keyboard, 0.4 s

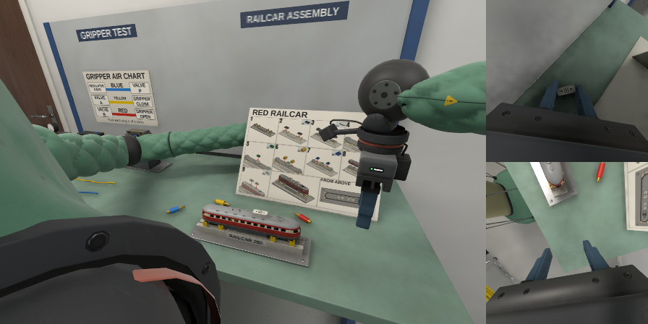R 216 252 343, 0 100 0, 48 0 88, 60. L 206 387 828, 66 75 9, 13 1 -99, 33. Base. Camera 405, -1 40 92, 100 3 0

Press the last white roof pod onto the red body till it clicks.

L> a16 r9 w8 x26
